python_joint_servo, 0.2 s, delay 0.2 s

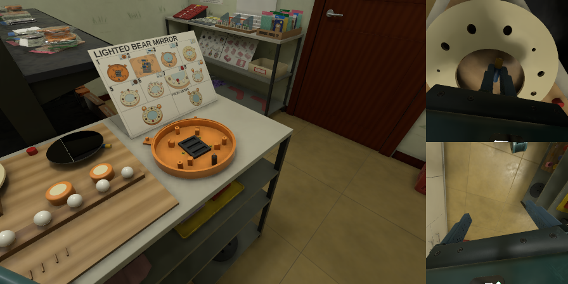R joints -9 116 23 121 -62 87 -143, 341 -338 208, 0 0 -100, 0 100 0, 110. L joints 92 100 -99 54 -87 84 -132, 205 770 42, -1 1 -100, 100 7 -1, 13. Torso joints 309. Base. Head 17 39. Camera 111 25 448, 74 23 -63, 30 -96 0
right.servo_j([-0.161, 2.022, 0.395, 2.103, -1.082, 1.520, -2.495])
right.gripper.move(0.110)
left.servo_j([1.602, 1.745, -1.727, 0.936, -1.512, 1.464, -2.310])
left.gripper.move(0.013)
torso.move(0.309)
base.move(0.000, 0.000, 0.000)
head.move(0.301, 0.682)

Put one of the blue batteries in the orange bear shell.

left.servo_j([1.657, 1.788, -1.663, 1.330, -1.598, 1.557, -1.859])
left.gripper.move(0.007)
head.move(0.299, 0.682)
